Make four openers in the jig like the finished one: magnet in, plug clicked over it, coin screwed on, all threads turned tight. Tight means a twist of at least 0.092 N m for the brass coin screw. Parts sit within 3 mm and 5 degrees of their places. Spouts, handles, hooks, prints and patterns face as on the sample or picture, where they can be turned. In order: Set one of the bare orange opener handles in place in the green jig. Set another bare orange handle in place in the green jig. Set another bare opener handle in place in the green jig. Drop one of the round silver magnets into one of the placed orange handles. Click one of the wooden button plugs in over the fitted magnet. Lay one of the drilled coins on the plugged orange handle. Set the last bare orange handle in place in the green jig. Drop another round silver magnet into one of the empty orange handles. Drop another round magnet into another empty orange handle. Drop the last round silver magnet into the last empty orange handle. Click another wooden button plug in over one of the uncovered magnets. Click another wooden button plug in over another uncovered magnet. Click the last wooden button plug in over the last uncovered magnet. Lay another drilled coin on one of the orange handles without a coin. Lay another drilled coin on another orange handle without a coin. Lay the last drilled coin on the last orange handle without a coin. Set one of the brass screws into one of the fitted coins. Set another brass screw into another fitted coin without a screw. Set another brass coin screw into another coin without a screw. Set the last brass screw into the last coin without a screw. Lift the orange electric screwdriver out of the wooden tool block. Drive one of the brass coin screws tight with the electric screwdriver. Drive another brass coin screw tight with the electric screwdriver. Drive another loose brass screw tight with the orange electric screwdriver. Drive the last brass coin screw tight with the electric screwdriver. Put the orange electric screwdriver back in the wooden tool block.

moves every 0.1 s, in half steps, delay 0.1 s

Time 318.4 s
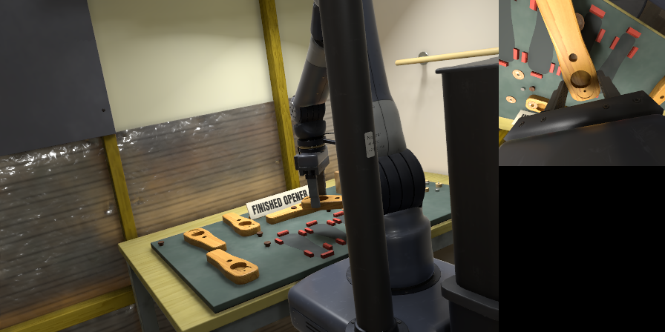C511 R535580522500600500457500410057e548462465

R564500555501560498500
R559500551501558498500
R552500545501550498500
R535500530501534498500
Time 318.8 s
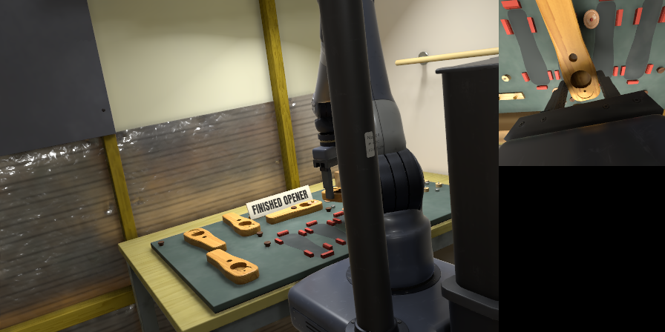C511 R549580534500600500421500439057e551464473

R519500515500518500500
hold
R502498501
hold
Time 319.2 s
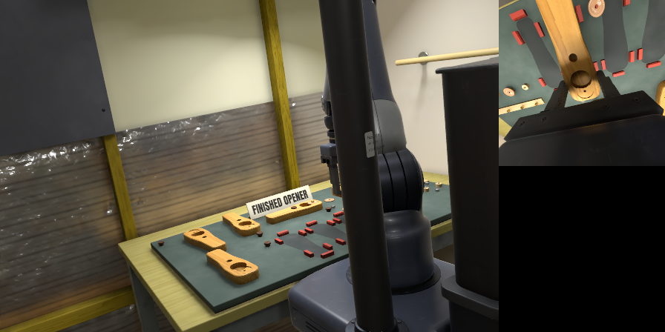C511 R554580538500600500411500454057e553465476

hold
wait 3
R501508498
R501518498
R498532499502500499500
